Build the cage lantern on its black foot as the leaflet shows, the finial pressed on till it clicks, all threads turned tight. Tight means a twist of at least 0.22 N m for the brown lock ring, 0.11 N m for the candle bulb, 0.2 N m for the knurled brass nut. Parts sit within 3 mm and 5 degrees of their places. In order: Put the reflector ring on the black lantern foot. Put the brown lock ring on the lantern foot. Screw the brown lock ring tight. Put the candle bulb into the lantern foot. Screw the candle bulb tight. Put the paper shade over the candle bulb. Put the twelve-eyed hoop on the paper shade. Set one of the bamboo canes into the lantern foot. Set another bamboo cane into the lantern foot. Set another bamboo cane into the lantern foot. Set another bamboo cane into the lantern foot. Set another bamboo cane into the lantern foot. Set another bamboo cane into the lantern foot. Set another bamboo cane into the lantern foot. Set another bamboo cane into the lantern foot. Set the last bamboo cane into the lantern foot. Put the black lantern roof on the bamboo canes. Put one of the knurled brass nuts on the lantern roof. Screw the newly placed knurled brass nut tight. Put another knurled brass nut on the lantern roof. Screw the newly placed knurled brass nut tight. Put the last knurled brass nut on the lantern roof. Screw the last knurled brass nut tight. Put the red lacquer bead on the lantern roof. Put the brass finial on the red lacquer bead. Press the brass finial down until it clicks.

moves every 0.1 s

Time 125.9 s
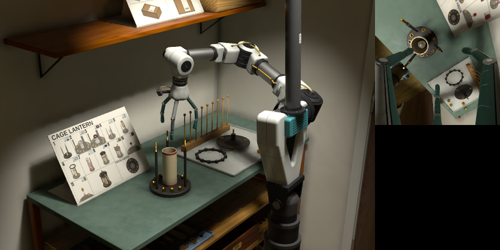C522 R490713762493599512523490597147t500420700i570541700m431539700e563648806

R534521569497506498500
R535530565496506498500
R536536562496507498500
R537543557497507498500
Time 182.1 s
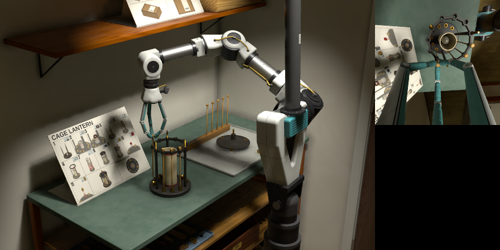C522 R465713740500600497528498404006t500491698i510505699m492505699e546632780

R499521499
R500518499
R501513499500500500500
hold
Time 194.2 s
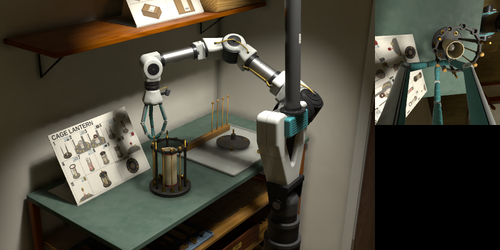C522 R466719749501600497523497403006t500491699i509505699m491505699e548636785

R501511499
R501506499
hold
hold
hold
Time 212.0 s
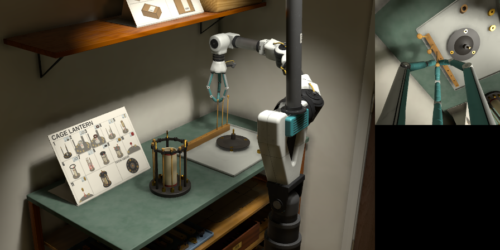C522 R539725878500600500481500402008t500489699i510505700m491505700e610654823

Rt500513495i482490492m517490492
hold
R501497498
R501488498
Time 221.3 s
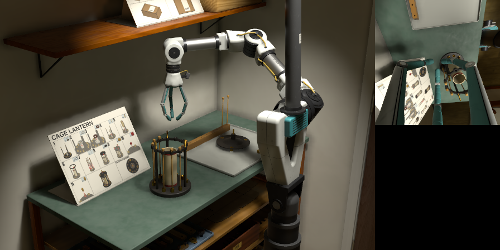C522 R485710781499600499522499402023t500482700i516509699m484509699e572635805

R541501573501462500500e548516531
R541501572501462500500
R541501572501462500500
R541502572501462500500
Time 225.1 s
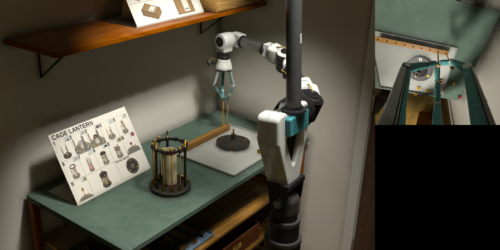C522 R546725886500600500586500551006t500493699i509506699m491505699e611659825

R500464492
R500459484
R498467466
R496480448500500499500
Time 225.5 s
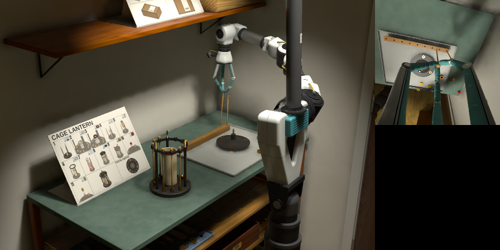C522 R545714884499600500586501551006t500493698i509505699m491505699e613654823

R494490433
R493493425
R493494422t500512496i482491492m519491492
R493495421
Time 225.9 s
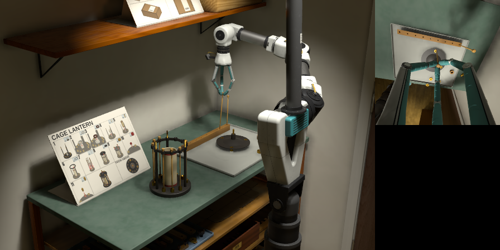C522 R543711860500600501586499551006t500493699i509505699m491505699e623653823

R492493421e511496498
R489491422e503494498
R486488423498500499500e497489497
R483485424
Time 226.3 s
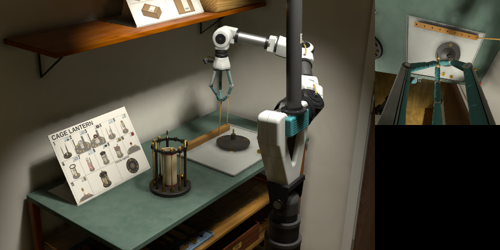C522 R539709838500600501586499551006t500493699i509506699m491505699e625651822

R480481425
R478478427
R475474429
R472471432e465477491
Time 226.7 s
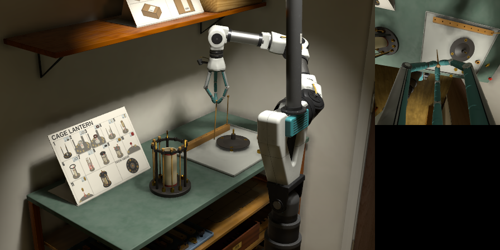C522 R531702811501600500586499551006t500493699i509506699m491505699e617645820

R469468434e460472487
R466466437e457472484
R465464439e455471480
R464462441499500499500
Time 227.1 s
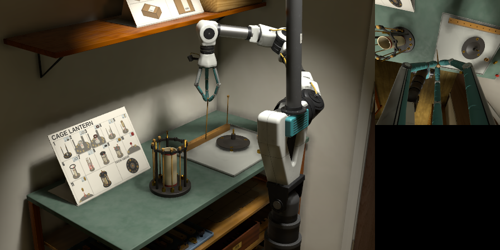C522 R520692791501600499586499551006t500493699i509506699m491505699e603635815

R463460442t500511496m519492492
R463460442
R462461442
R463462443e455475463
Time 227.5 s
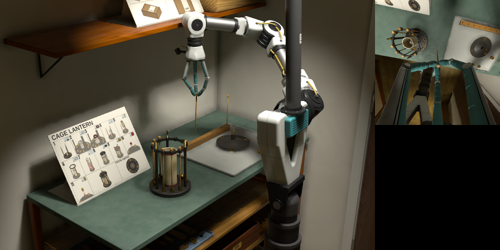C522 R508679772503600499586498551006t500493699i509506699m491506699e586626806

R465467445
R469475451
R478492464
R487507479
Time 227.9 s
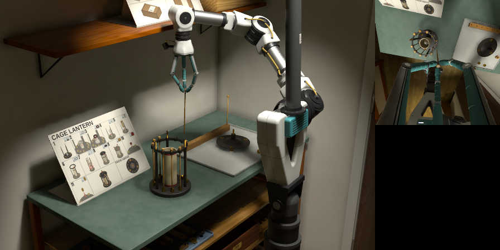C522 R498670757503600499586498551006t500493699i509506699m491506699e573619794

R495512491
hold
hold
hold
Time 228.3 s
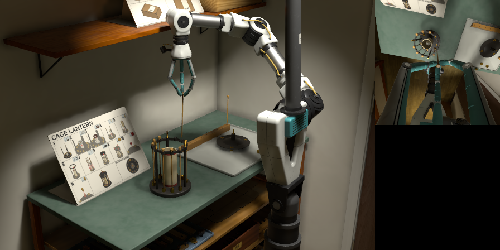C522 R495673754502600499586499551006t500493699i509506699m491506699e571620794

hold
R499499497501501499500
R498500496502501498500i481492492m519491492
R498504496502501498500
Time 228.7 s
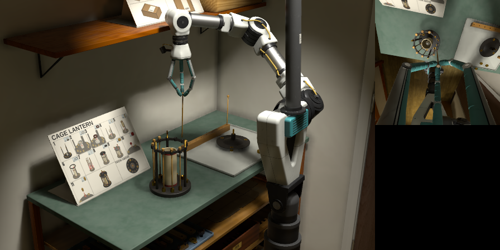C522 R495673754503600499586497550006t500493699i509506699m491506699e571620793

R498508496
R499512498
R500512498
R501509498
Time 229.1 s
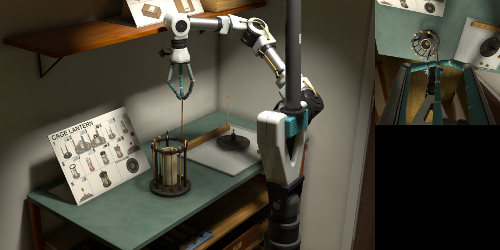C522 R495677754504600500586496550006t500493699i509506699m491506699e569621793

R501504498
hold
hold
R500508498
R500519498
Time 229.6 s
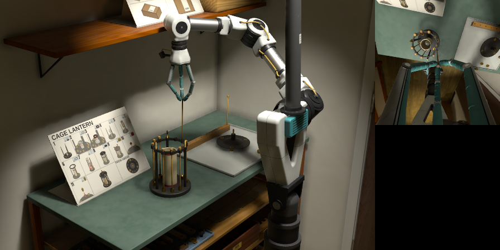C522 R495678754504600500586496550006t500493699i509506699m491506699e570622794

R500534498t500510497e498511508
R500544499
R500553499
R500558499
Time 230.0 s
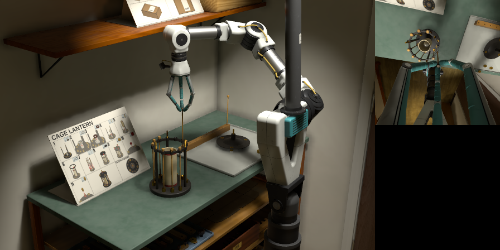C522 R495692754504600500586496550006t500493699i509506699m491506699e569626797

R500558498
R500554498
R501544498e494517507
R501535498
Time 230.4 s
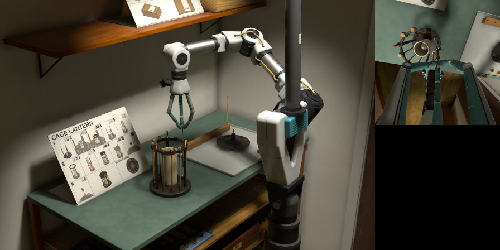C522 R494710754504600500586496550006t500493699i509506699m491506699e567634801

R501526498
R500521498
R500518499
R500516499
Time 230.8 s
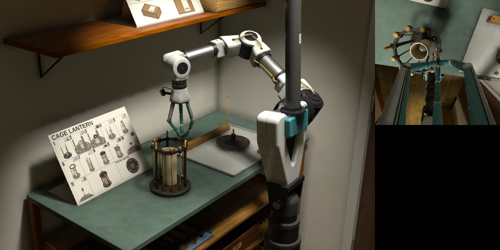C522 R495718754504600500586496550006t500493699i509506699m491506699e566637802

R501511499
hold
hold
hold
hold
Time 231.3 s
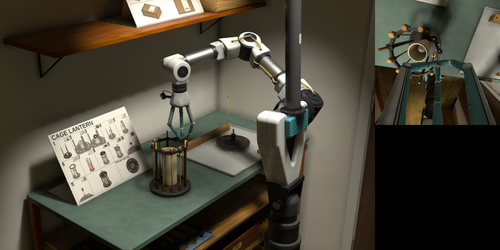C522 R495721754504600500586496550006t500493699i509506699m491506700e565638803

Rt500508498i485493494m515493494
R500498498t500503499i495498498m505498498
Rt500499500i501500500m499500500
Rt500499500i501501500m499501500
R500498499t500498500i501501500m499501500
R500496499t500498500i502501500m499501500
R501488500t500493500i504502500m496502500
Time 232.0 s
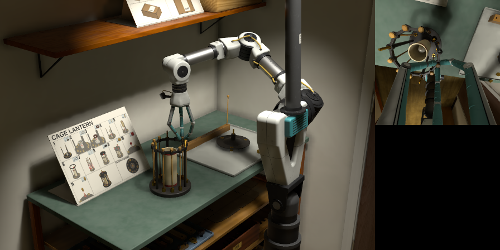C522 R495721754504600500586496550012t500490699i511507700m488507700e565638802

R502479503t500492500i505502500m495502500
R508476517500498500500i503501500m497501500
R514479534500496500500
R522486553500493500500t500499500e539503524
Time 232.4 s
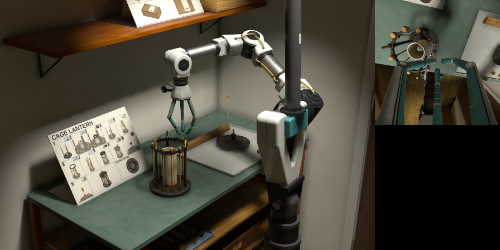C522 R496714758504600500586496552023t500482700i516509700m484509700e570636804

R527491566500492500500e549507529
R531495573500491500500e552511529
R532497576500491500500e554515528
R532498577500491500500e553517525
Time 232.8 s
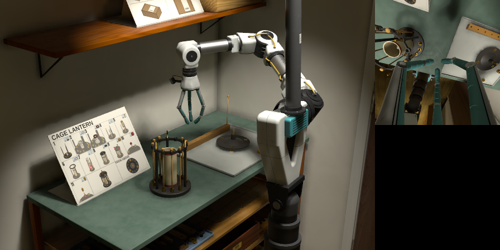C522 R506712781503600500580497560023t500482700i516509700m484509700e587639814

R532497577500491501500e552517521
R532498577500491501500e548517517
R532498577501490500500
R532499577501490500500
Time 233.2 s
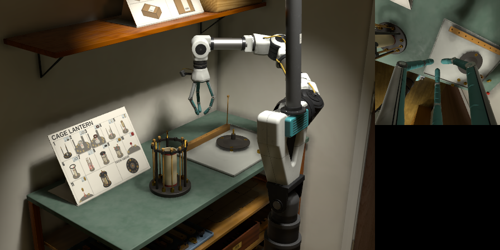C522 R515712804502600499574499567023t500482700i516509700m484509700e603644820

R531500577501490500500
R531501576500491501500e532515507
R532501577501491500500e527513505
R532501577501491501500e522511504
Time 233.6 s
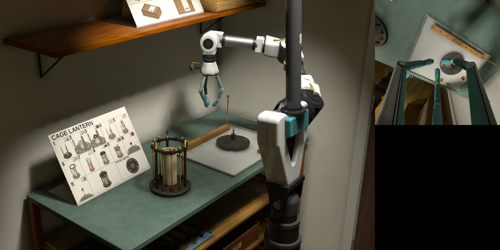C522 R526713830502600499567499574023t500482700i516509700m484509700e614649822

R532502577501490500500e515510503
R532503577501490500500
R531504577501490500500
R531503576501491501500
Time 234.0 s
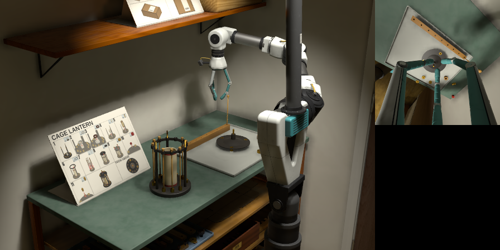C522 R538714859501600499557500582023t500482700i516509700m484509700e618652823

R531504576501491501500
R530504574501491501500
R528505568501491501500
R522512553501493500500
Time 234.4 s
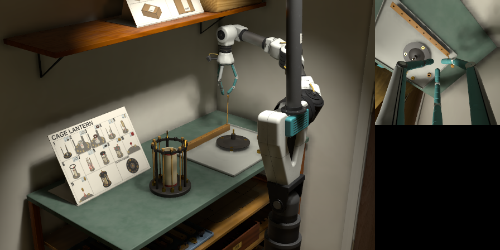C522 R548716884500600499549501587023t500482700i516509700m484509700e613655824

R516520536501495500500
R509524519
R504522508
R501515501
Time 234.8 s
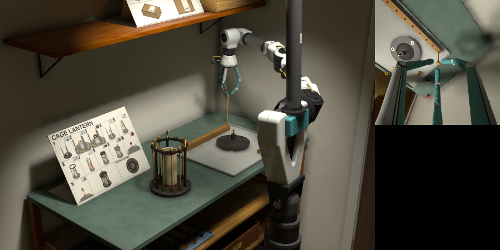C522 R552723894500600499545501589023t500482700i516509700m484509700e609660824

hold
R500501497501500500500
hold
hold
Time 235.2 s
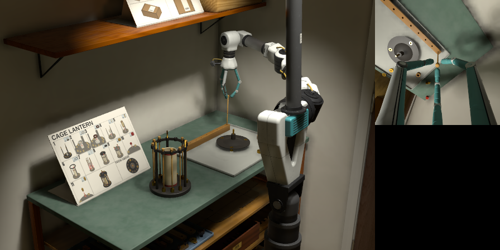C522 R552725894500600500545500589023t500482700i516509700m484509700e610660825

hold
Rt500505500i496497500m505497500
hold
Rt500505500i495498500m505497500
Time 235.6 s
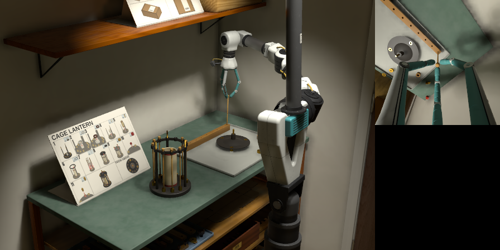C522 R552725894500600500545500589014t500486700i512507700m489506700e610660825

Rt500505500i495498500m505497500
Rt500505500i495498500m505497500
Rt500501500i499499500m501499500
Rt500505498i493496497m508496497
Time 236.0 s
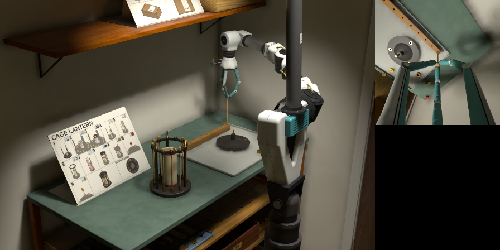C522 R552725894500600500545500589009t500489700i510506700m491505701e610660825

Rt500510496i487492494m514492493
Rt500514494i482490492m519489491
hold
Rm517490492
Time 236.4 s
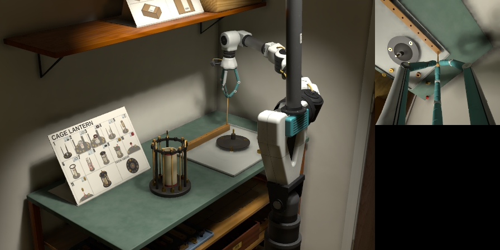C522 R552725894500600500545500589006t500491699i509505699m492505700e610660825

hold
R500493498t500512496
R500482498
R500471495
R499464489
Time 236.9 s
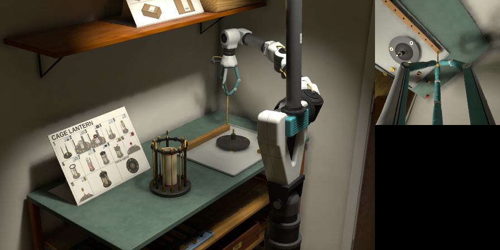C522 R552721894500600500545500589006t500491699i509505699m492505699e609659824

R498467476
R496477459e526488498
R494487443
R492493431500499501500
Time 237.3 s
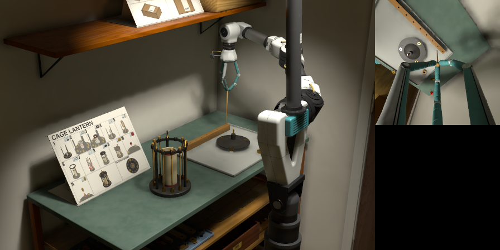C522 R551713884500600501545499589006t500491699i509505699m492505699e617654823

R491494424500499501500
R490494422
R489493421
R488492421500500501500e516497497
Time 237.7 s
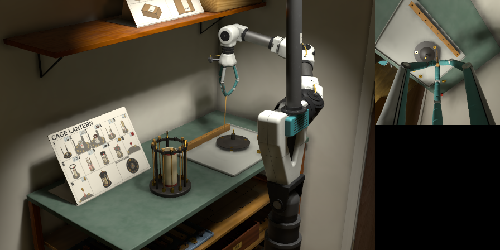C522 R548711863499600502544499590006t500491699i509505699m492505699e628654822

R485490422
R483487423
R480484424
R477481426499499500500
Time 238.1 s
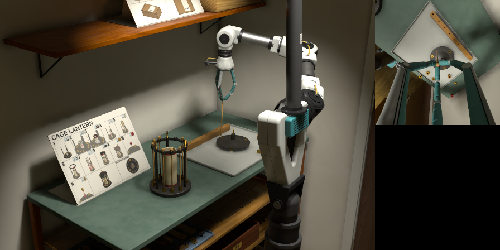C522 R542708838498600502544499590006t500491699i509505699m492505699e629651821

R474477429e478482497
R472474431500499501500i482490492m518491492e472478495
R469471433e467475493
R466469435e463474491
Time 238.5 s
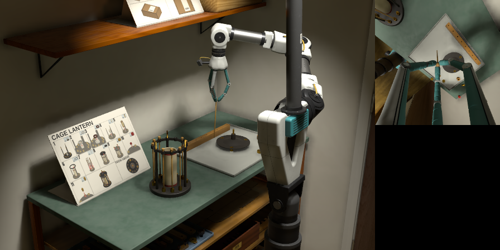C522 R532700813498600503543499590006t500491699i509505699m492505699e620644820

R464467438e457471487
R462464441500500501500
R461463443
R460462443501499501500
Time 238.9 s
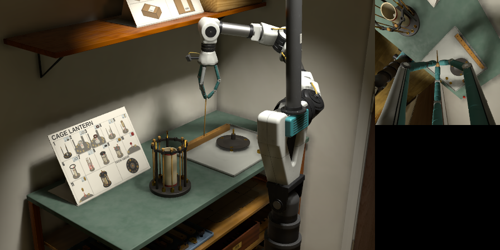C522 R519689793497600503543498590006t500491699i509505699m492505699e605634815

R460461444e453471473
R460461444
R460461443
R460462443500499501500
